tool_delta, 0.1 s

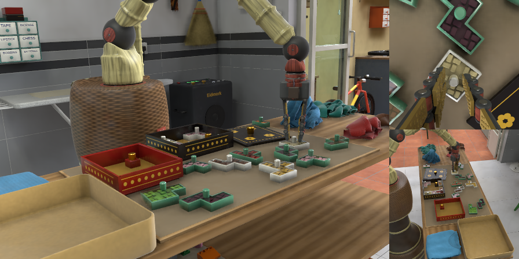R 315 342 1261, -1 100 0, -94 -1 34, 27. Base. Camera 398, -1 24 97, 100 4 0

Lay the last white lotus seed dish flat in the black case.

R499501502500500500500
